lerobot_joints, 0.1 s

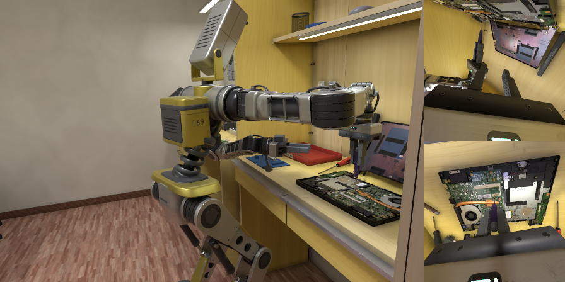R joints 84 104 -81 122 93 -92 30, 278 -445 127, 0 0 -100, 21 98 0, 13. L joints 32 -3 -89 109 -34 -42 62, 260 -274 140, 46 -89 0, 89 46 0, 36. Torso joints 311. Base. Camera -572 -837 399, 58 78 -22, 80 -60 -5
{"right_j1.pos": 84.4, "right_j2.pos": 103.9, "right_j3.pos": -81.0, "right_j4.pos": 121.8, "right_j5.pos": 93.0, "right_j6.pos": -92.4, "right_j7.pos": 30.1, "right_grip.pos": 12, "left_j1.pos": 32.3, "left_j2.pos": -3.1, "left_j3.pos": -89.2, "left_j4.pos": 108.5, "left_j5.pos": -34.0, "left_j6.pos": -42.0, "left_j7.pos": 61.6, "left_grip.pos": 33, "t1.pos": 311.2, "forward.pos": 0.0, "left.pos": 0.0, "turn_left.pos": 0.0}

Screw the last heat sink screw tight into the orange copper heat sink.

{"right_j1.pos": 84.2, "right_j2.pos": 103.8, "right_j3.pos": -81.5, "right_j4.pos": 121.7, "right_j5.pos": 92.6, "right_j6.pos": -91.7, "right_j7.pos": 13.0, "right_grip.pos": 0, "left_j1.pos": 32.2, "left_j2.pos": -3.0, "left_j3.pos": -89.2, "left_j4.pos": 108.4, "left_j5.pos": -34.0, "left_j6.pos": -41.9, "left_j7.pos": 61.7, "left_grip.pos": 33, "t1.pos": 311.4, "forward.pos": 0.0, "left.pos": 0.0, "turn_left.pos": 0.0}
